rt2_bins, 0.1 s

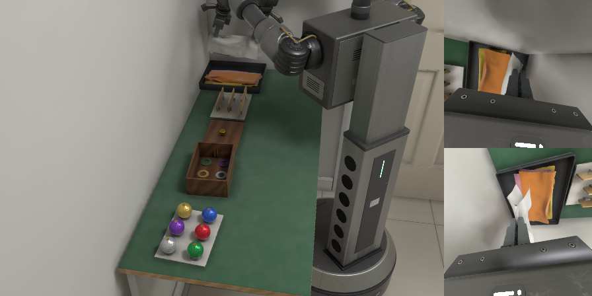R 633 53 223, 36 9 -93, -73 64 -22, 3. L 749 187 222, 36 10 -93, 73 -64 22, 3. Base. Camera -1068 1120 1120, 71 -36 -61, -48 -88 -4

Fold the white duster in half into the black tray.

0 132 124 124 126 126 129 247 132 124 125 127 124 128 255 128 128 128
